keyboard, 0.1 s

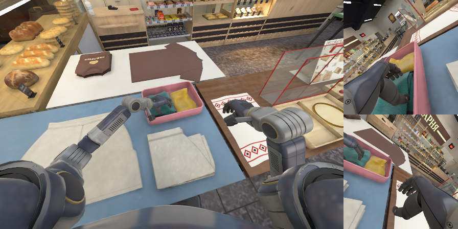R 243 414 281, 0 99 17, 0 -17 99, 45, tips 15 17 125, 21 77 125, 4 77 125, -12 77 121, -28 80 109. L -39 557 435, 24 95 19, -75 31 -59, 56, tips 15 -12 125, 21 -82 126, 4 -83 125, -13 -82 122, -27 -85 109. Base. Head 0 54. Camera 613, 0 81 58, 100 0 0

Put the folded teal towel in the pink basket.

-
